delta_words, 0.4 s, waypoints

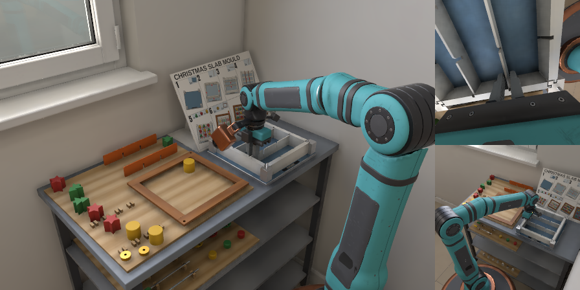R 122 706 1113, 0 100 0, 69 0 -72, 13. Camera 753, 0 51 86, 100 -1 0

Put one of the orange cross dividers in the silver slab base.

R left 2 up 36 near 1 tipaway 0
